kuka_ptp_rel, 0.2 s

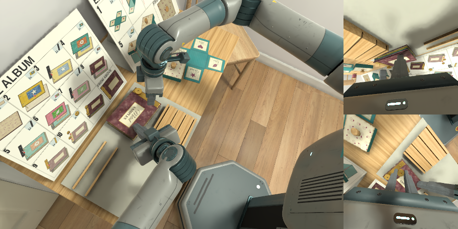R joints 84 21 -84 96 -95 95 -143, 605 -43 80, 0 0 -100, -61 80 0, 23. L joints 72 38 -91 132 -153 75 -106, 587 63 50, 65 -31 -70, 43 90 0, 0. Torso joints 639. Base. Camera 433 277 732, 11 -42 -90, -86 -50 13

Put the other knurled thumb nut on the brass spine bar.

R: PTP_REL {A1 0.12, A2 -0.08, A3 -0.36, A4 -0.09, A5 0.08, A6 -0.26, A7 -9.17}
R: GRIP(0.0)
L: GRIP(0.3)
